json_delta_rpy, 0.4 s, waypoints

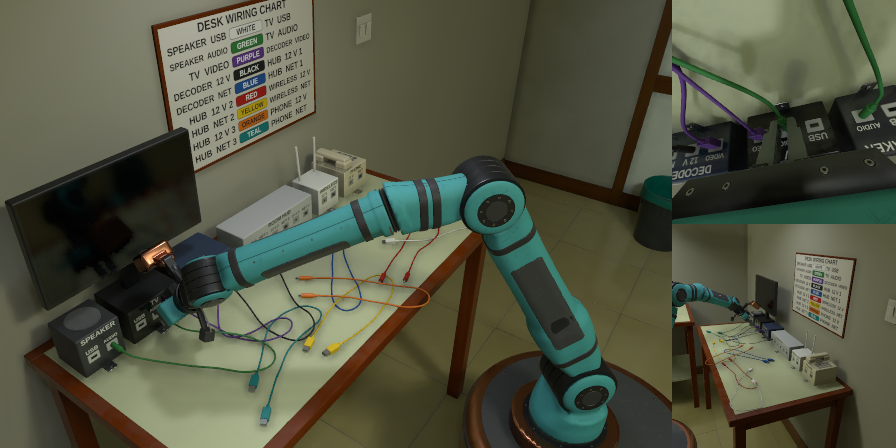R 1000 -70 52, 50 -44 -75, 66 75 0, 10. Base. Camera 723 928 915, -8 -84 -54, -100 9 0

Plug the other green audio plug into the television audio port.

{"arm": {"position": {"x": 9.9, "y": -8.6, "z": -0.7}, "grip": 0.00}}
